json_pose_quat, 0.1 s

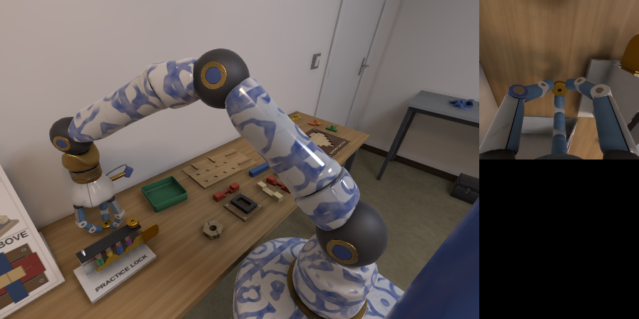R 513 308 44, -1 -1 -100, -95 30 1, 20, tips 0 -18 147, 17 10 146, -14 9 147. Base. Camera -22 335 529, 63 -56 -54, -64 -77 5
{"arm": {"position": [0.513, 0.308, 0.044], "rotation": [0.006, 0.590, -0.807, -0.001], "gripper": 0.020, "thumb": [0.000, -0.018, 0.147], "index": [0.017, 0.010, 0.146], "middle": [-0.014, 0.009, 0.147]}, "base": [0.000, 0.000, 0.000]}

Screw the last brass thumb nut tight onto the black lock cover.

{"arm": {"position": [0.498, 0.316, 0.084], "rotation": [0.006, 0.635, -0.772, 0.000], "gripper": 0.005, "thumb": [0.000, -0.008, 0.143], "index": [0.008, 0.004, 0.141], "middle": [-0.003, 0.001, 0.141]}}
